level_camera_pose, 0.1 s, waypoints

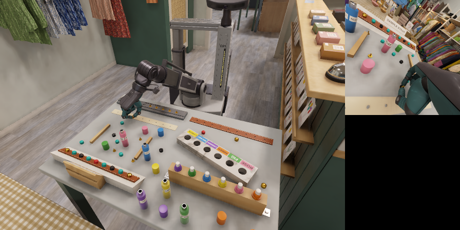R -211 561 698, -3 100 2, -82 -1 -58, 0, tips 18 37 104, 20 57 104, 7 32 75, -8 28 69, -16 31 60. Base. Camera 581, -3 62 78, 100 5 0
R447640425497600502418499442000t500500500i500500500m500500500r500500500l500500500 B500500500

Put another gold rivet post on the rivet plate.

R450638436491599507431499427000t501504498i500496498m500500499r500500496l501500502
